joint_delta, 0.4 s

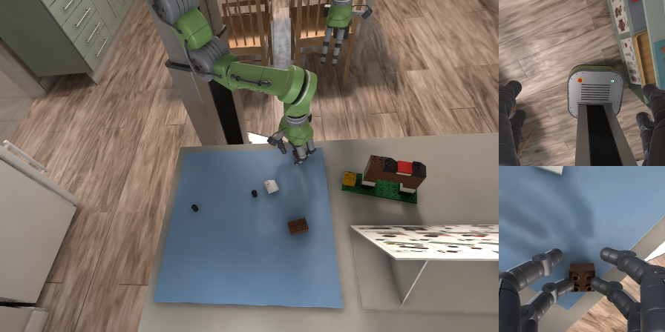R joints 17 -30 46 88 132 132 -38, 372 -286 900, 0 0 -100, -89 46 0, 40, tips 19 -28 147, 18 28 147, -18 18 145, -18 -17 145. L joints -15 -47 81 76 125 141 -130, 370 118 987, 0 0 -100, 0 -100 0, 126, tips 18 74 147, 18 -74 147, -18 -74 147, -18 74 147. Torso joints 819. Base. Camera 526 -744 1565, -33 46 -83, 90 42 -13

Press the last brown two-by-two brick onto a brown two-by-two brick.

R497494608466405630436501t500501500i500499500m500484493r500516493 L500500500499500500500500 B500500500
